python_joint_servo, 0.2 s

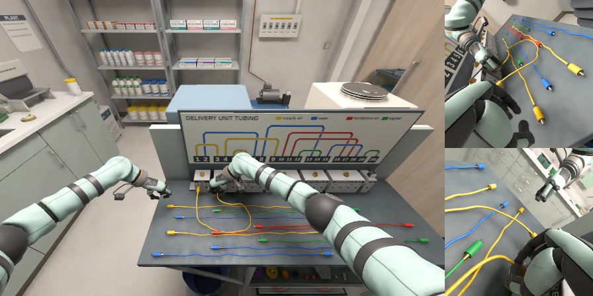R joints 58 15 -54 53 103 -68 -36, 508 23 42, 0 0 -100, 5 100 0, 0, tips 17 31 90, 16 45 91, 5 38 53. L joints 40 52 -44 79 119 -75 -45, 473 246 62, 0 0 -100, -15 99 0, 6, tips 15 -26 90, 15 -53 92, 6 -36 62. Torso joints 361. Base. Head 0 38. Camera 89 2 643, 77 0 -64, 0 -100 0
right.servo_j([1.009, 0.264, -0.949, 0.934, 1.794, -1.188, -0.636])
right.gripper.move(0.000)
right.move_thumb(0.017, 0.031, 0.090)
right.move_index(0.016, 0.045, 0.091)
right.move_middle(0.005, 0.038, 0.053)
left.servo_j([0.691, 0.912, -0.771, 1.378, 2.073, -1.307, -0.777])
left.gripper.move(0.006)
left.move_thumb(0.015, -0.026, 0.090)
left.move_index(0.015, -0.053, 0.092)
left.move_middle(0.006, -0.036, 0.062)
torso.move(0.361)
base.move(0.000, 0.000, 0.000)
head.move(0.000, 0.662)

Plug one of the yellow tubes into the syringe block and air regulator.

right.servo_j([1.033, 0.233, -0.929, 0.840, 1.820, -1.200, -0.692])
right.move_thumb(0.016, 0.035, 0.088)
right.move_index(0.017, 0.040, 0.089)
right.move_middle(0.005, 0.037, 0.053)
left.servo_j([0.698, 0.902, -0.773, 1.359, 2.076, -1.313, -0.782])
left.move_index(0.015, -0.052, 0.092)
head.move(-0.001, 0.660)
